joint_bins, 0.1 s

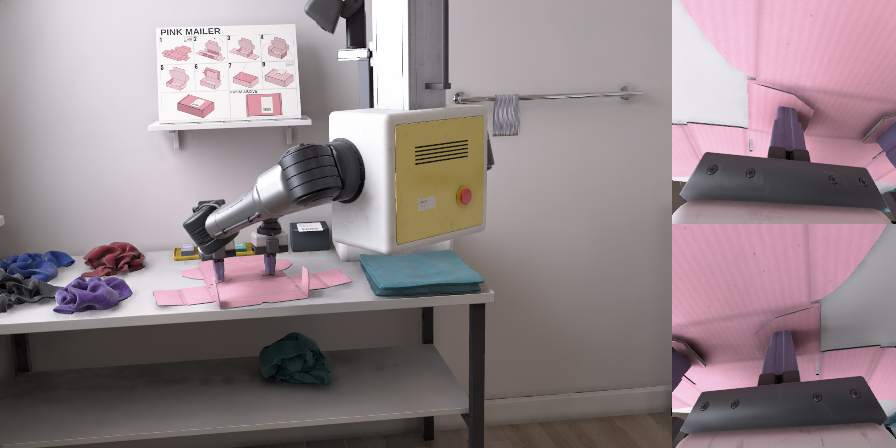R joints 75 14 -94 68 79 -75 77, 604 -49 23, 1 3 -100, -37 -93 -3, 0. L joints 64 8 -65 49 60 -88 14, 658 84 22, -2 -4 -100, -37 -93 4, 0. Torso joints 316. Base. Camera -1128 1145 591, 75 -63 -21, -64 -76 -3

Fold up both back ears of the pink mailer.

135 130 127 134 133 124 131 0 132 130 130 136 130 121 132 0 128 128 128 128
